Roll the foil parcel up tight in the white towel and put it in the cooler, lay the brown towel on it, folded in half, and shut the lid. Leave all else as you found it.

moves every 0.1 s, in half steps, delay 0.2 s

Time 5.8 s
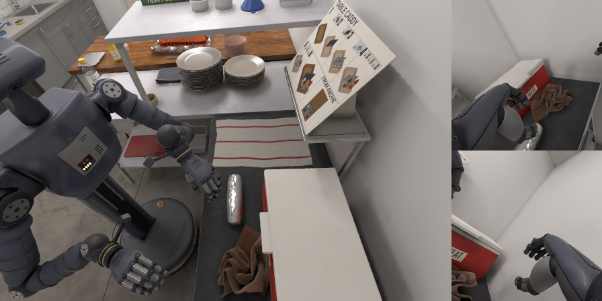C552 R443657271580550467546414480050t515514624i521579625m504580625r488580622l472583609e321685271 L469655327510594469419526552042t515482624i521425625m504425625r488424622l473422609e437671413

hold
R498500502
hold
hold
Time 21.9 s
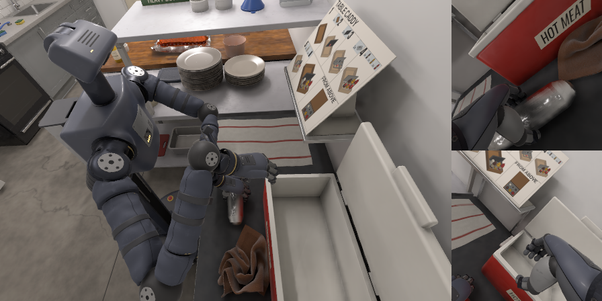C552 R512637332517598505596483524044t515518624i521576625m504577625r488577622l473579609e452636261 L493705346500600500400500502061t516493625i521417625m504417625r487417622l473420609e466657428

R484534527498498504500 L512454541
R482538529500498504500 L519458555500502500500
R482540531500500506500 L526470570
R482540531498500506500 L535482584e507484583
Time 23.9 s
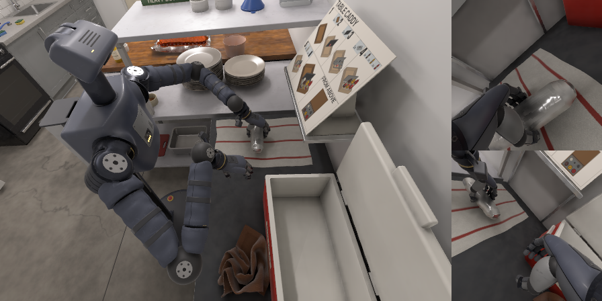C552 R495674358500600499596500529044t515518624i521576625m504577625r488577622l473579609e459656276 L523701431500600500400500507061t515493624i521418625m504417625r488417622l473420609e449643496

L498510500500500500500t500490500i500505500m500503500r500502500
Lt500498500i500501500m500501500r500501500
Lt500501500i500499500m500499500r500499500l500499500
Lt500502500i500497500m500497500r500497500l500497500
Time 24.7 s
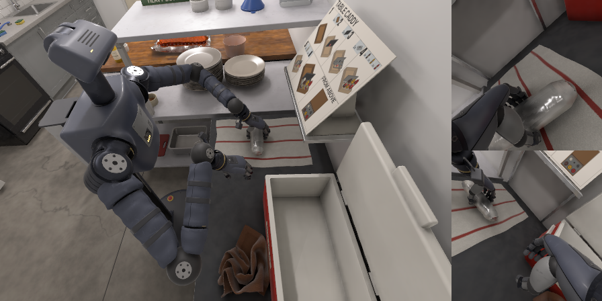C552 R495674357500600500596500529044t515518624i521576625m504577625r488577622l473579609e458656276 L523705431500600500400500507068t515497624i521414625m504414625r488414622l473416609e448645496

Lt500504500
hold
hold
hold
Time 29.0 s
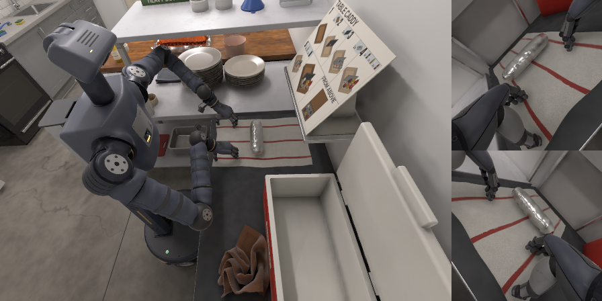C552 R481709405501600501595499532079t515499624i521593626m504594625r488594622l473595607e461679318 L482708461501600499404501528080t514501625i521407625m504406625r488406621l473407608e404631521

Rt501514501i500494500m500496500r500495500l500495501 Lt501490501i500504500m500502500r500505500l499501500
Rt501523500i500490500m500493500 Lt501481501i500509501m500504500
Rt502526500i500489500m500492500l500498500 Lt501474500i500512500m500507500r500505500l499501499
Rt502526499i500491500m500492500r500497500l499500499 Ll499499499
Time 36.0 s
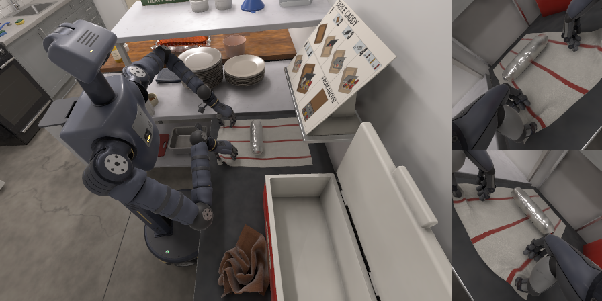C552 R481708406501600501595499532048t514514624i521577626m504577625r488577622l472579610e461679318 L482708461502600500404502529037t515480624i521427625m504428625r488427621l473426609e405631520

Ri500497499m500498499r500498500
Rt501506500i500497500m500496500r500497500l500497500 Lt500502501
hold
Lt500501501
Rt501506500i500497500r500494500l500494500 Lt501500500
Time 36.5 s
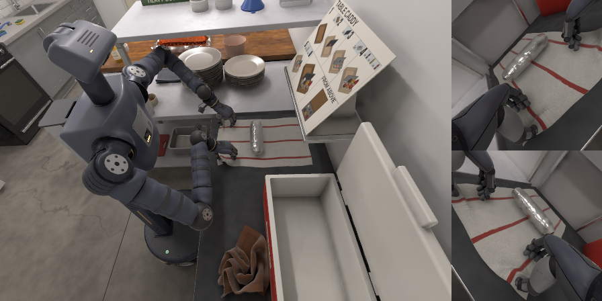C552 R481708406501600501595499532046t514514624i521575625m504576625r488576622l472578610e461679318 L482708461502600500404502529041t515483624i521427625m504427625r488427621l473425609e405631520

Rt502515498i500492498m500496499r500494500 Lt501500500
Rt502523496i500489498m500494499r500494500l500495500 Lt501499500
Rt503525495i500490497m500494498l500497500
Rt502520495i500492498m500494498r500496500l500496500 Lt501499500
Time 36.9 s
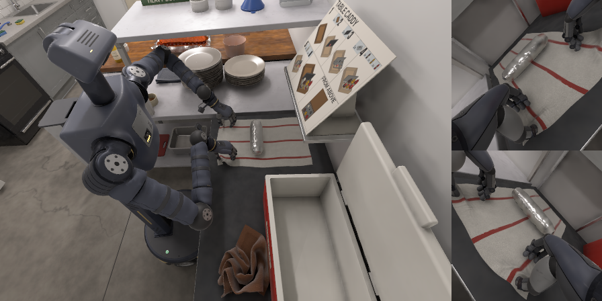C552 R481708406501600501595499532042t514515624i521571625m504573625r488571622l472572610e461679318 L482708461501600500404502529040t515482624i521427625m504427625r488427621l473425609e405631520

Rt501509498i500494499m500494499r500495500l500495500 Lt501498500
Rt499498501i500498501m500496500r500495500l500495500
Rt499493503i500501502m500498501r500496500l500496500 Lt501497500
Rt499492503m500498501r500496500l501496500 Lt501496500
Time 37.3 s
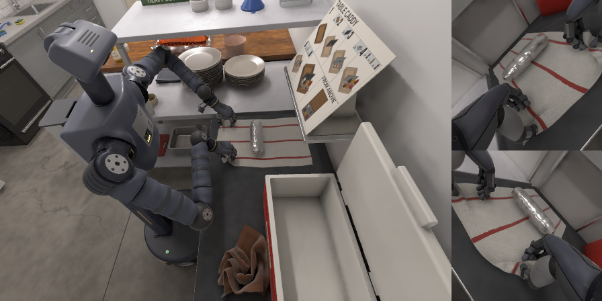C552 R481709406501600501595499532007t517540619i521560623m504567623r488566622l472567610e461679318 L482708461501600500404501529040t515482624i521427625m504427625r488427621l473425609e404631521

Rt499493503i500502501l501497500
Rr500497500l500497500
Rt500496501m500497500r500497500 Lt500496500
Rl500498500 Lt500497500i500499500m500498500r500498500l500499500
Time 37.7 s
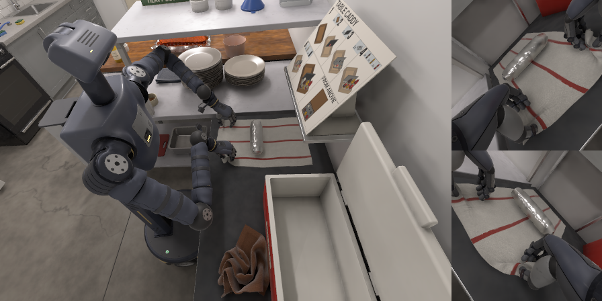C552 R482709406501600501595498532014t516534623i521561624m504565625r488560622l473562610e461679318 L482708461501600500404501529039t515481625i521427625m504427625r488427621l473425609e404631521

Rt499495501
Rm500498500 L502504500m500499500l500499500
L502506500t501496500
hold
Rt500496501 L502508500
hold
Lt501496499
hold
Ri500501501 Li500501500m500502500r500501500l500502500
Lm500501500r500506500l500505500
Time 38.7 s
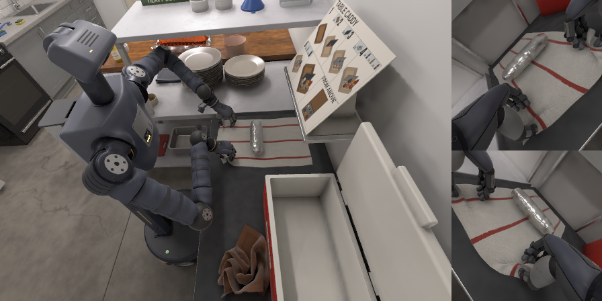C552 R482708406502600501595498532017t515531623i521561625m504565625r488558622l473560610e461679318 L482708461501600500404501529040t515481625i521426625m504426625r488425621l473424609e405631520

Lt501488498i500504499m500502499
Rr500499500l500499500 Lt502480496i500508499m500504499
Rt500497501i500499500 Lt502476495i500509499m500505499
Rm500498500 Li500507499l500501500
Lt499508502i500497501m500499501
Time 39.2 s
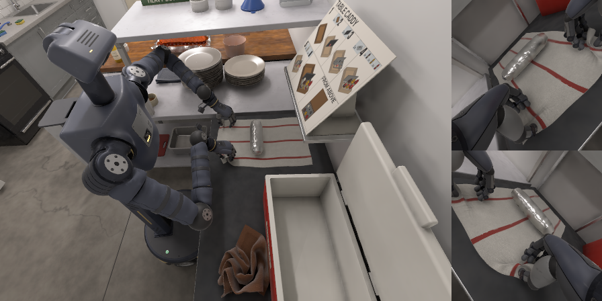C552 R481708406502600501595498532017t515531623i521562625m504564625r488557622l473560610e461679318 L482708461501600500404501529035t515479624i521430624m504428624r488431621l473428609e405631520

Rt500498501m500499500l500499500 Lt499510503i500497501m500498501r500504500l500505500
Rm500499500r500499500 Lt499502502i500501501m500500501r500505500
Rm500498500 Lt501489497i500506499m500503500
Rt500498501i500499500 Lt501486496i500507498m500504499
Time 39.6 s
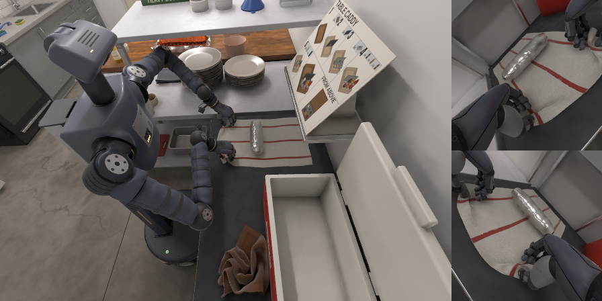C552 R482708406501600501595498532016t515531624i521561625m504563625r488557622l472559610e461679318 L482709461502600499404502529019t516467622i521434624m504432624r488432621l473430609e405631520

Rl500499500 Lt501489497m500504499r500502500l500502500
Rt500499500i500499500r500499500 Lt500500501i500501500m500503500l500503500
Ri500499500m500498500l500499500 Lt499506503i500497502m500502501r500502500
Ri500499500 Lt499508503r500502500l500502500
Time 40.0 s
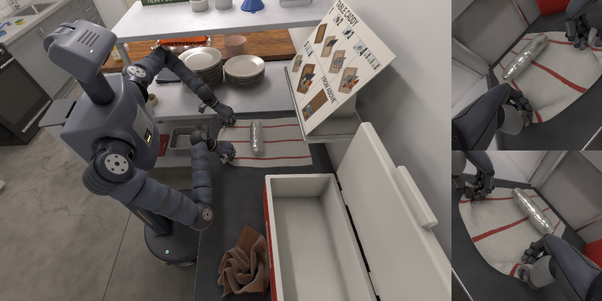C552 R482708406501600501595498532015t515531624i521560625m504562626r488556622l472558610e461679318 L483709461502600500404502529004t517456620i521440623m504433624r488436621l473434609e405631520

Rr500499500 Lt499507502r500502500l500502500
Lr500502500l500502500
Lt500504501
Lt500504501i500498501
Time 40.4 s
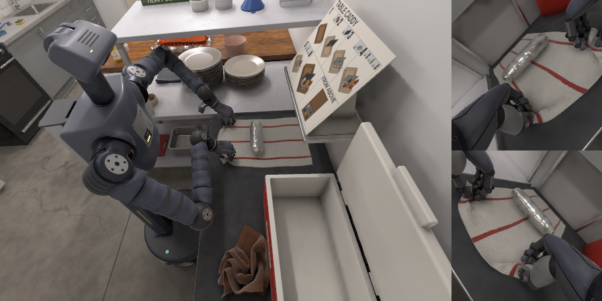C552 R482708406501600501595498532014t515531624i521559625m504561626r488555622l472557610e461679318 L483709461502600500404502529011t516462623i521439624m504434625r488439621l473437609e405631520

hold
Lt500504501
hold
hold
Lm500501500
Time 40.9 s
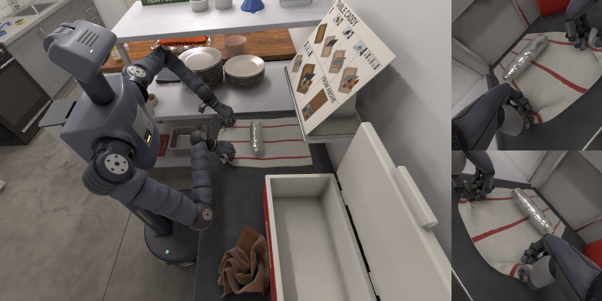C552 R482708406501600501595498532014t515531624i521559625m504561626r488554622l472557610e461679318 L483708461502600499404502529013t515464623i521438625m504434625r488440621l473438609e405631520

R498502500t500505499i500497499m500497499 L498502502t500499500i501500500m500502500
R498500500t501512497i500494498m500495498 L498500502t501492498i500503499m500504499
R498498500t501519494i500490496m500493497 L500498500t501484494i500508497m500506498
R500498500t501517494i499491497l500499500 Lt501484494i499508497m500507498r500501500
Rm500496499r500499500l500498500 Li500506498l500501500
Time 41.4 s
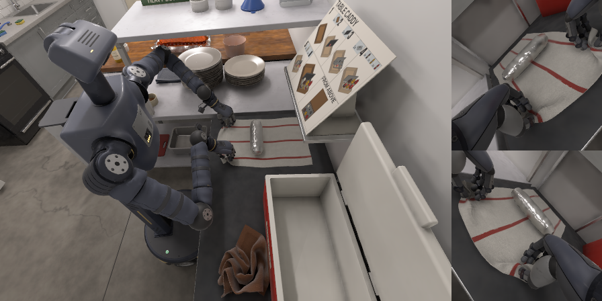C552 R481708406501600501595499532008t516535623i521556625m504559625r488554622l472557610e461679318 L482708461502600499404502529012t516463623i521439625m504434625r488440621l473438609e404631521

Rt501512495
R502492500t501513495i500492497m501496499r500498500 L502494500t501491497r500501500l500502500
R502484500i500491497l500498500 L504484500500500502500i500507498m500502500r500502500
R508472500r500498500 L510470499502500504500
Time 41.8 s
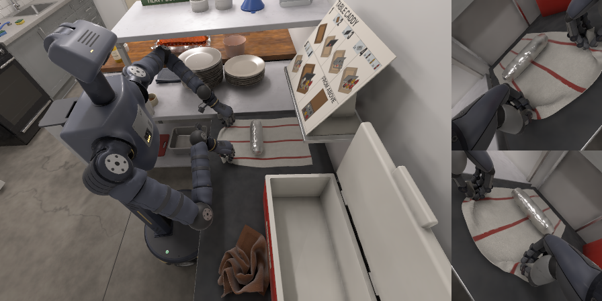C552 R481708406501600501595499532000t516541622i520554624m504556624r488554622l472555610e461679318 L482708461502600500404502529000t516455620i521442624m504440624r488441621l473439609e404631521

R514460501t501514495m500496499 L518460497502500506500t501491496i499508498m500503499l500501500
R522452501498500498500i499490497 L524454495502500508500t501490496m500503499r500501500l500502500
R526452501498500496500m500496499r500499500l500499500 L528454496504500508500i499509498
R522464501t501515494i499489496m500495498r500498500l500498500 L522464495502500506500i500509497m501503499r500501500
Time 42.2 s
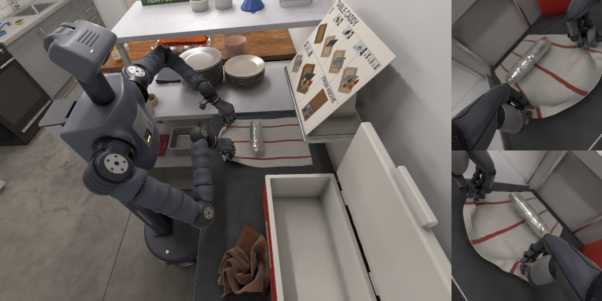C552 R483702406501600501595499532000t516541622i521554624m504555624r488552622l472553610e463677319 L485702461499600500404499529000t516455621i521441624m504441624r488443621l473440609e406630521

R514476499502500498500i500489496 L514476497502500504500t501489496r500502500
R506488498t501516494 L508488500m500504499l500501500
Li499509497
Ri499489496r500499500 L500500500t501489495i499510497
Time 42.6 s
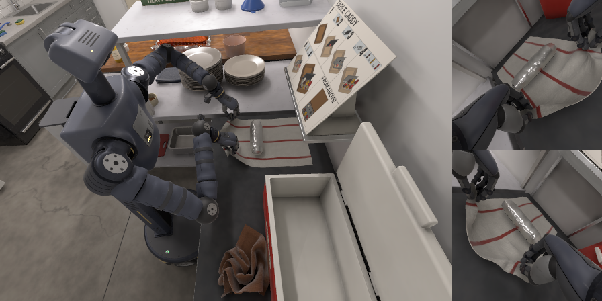C552 R488694406503600501595497532000t516541623i520554625m504553624r488550622l472552610e467674321 L489694460494600502404494528000t516455621i521442625m504441624r488444621l473442609e410629520

Rt501516494m500496499l500499500 Lt501488495l500501500
R500500500i498488496 Lm501504499r499501500
Ri498488495 Li499511496l500501500
Ri498487495m501495498r500498499l501499500
Rt502517493m501495498l501498500 Lt501487494m500504498r500501500l500501500
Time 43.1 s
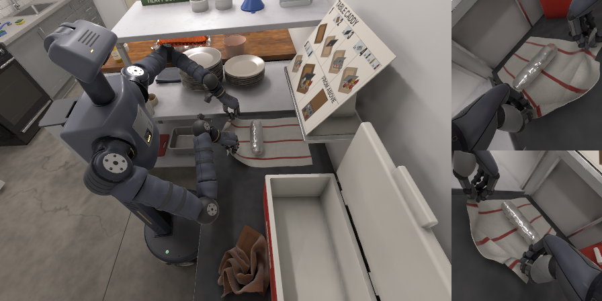C552 R488694406503600501595496532000t516542623i521554626m503553624r488549622l472551610e467674321 L490694460494600502404494528000t516455622i521442625m504442625r487445621l473444609e411629520

hold
Ri500486495r500499500
Rm500495498
hold
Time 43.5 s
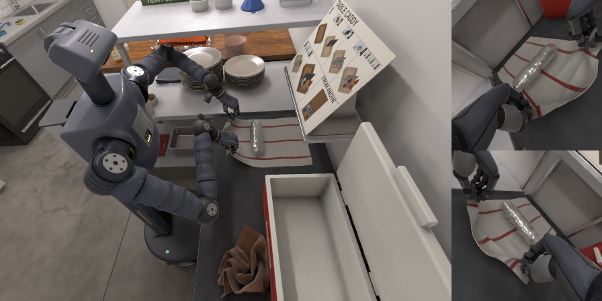C552 R488694406503600501595496532000t515542623i520554626m504552624r488547621l473549610e467674321 L490694460494600502404494528000t516455622i521442625m504443624r487446621l473445609e411629520

hold
Rm501494498
hold
R502498500t502518492 L502498500
R512492499500500498500e510488499 L510490499
R526482499 L524480495
R544470498500500496500 L542470494500498500500
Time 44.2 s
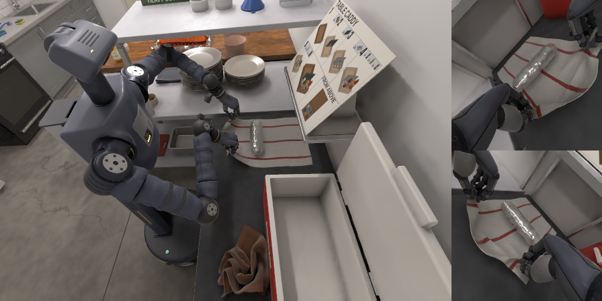C552 R488694406503600501595496532000t516542623i522553626m504551625r488547622l473549610e467674321 L490694460494600502404494528000t516455622i521442625m504443624r487447621l473445609e411629520

R560458497502500494500 L558460493498498498500
R570460498502500492500 L569458492498500496500
R576466498502500492500 L575464492500500496500
R582476499 L581476491498500494500e557498477
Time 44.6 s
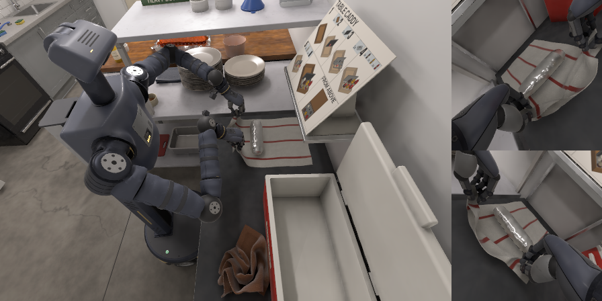C552 R497687406506600502595493532000t516542623i522553626m504551625r488547622l473549610e471669321 L498688460494600501404494528000t516455622i521442625m504443624r487447621l473445609e417629518

R586488499500500500500e522470501 L583490491e558502473
R586504501498500508500e521470511 L583506491
R584518503495500516500 L581520491
R576534504495500520500i498487494 L575534490502500504500
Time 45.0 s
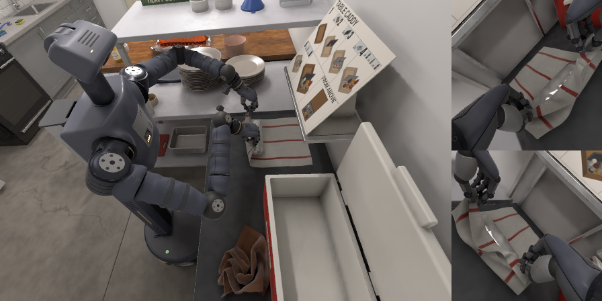C552 R515682407509600503594491532000t516542623i522553626m504551625r488547622l473549610e476663321 L516682458498600500404498528000t516455622i521442625m504443624r487447621l473445609e430630513

R568544506495500520500 L567544490504498508500
R556554505495500516500 L555554489504498508500
R542560504495500510500 L540558492504500508500
R526560503498500508500 L524560493504500508500
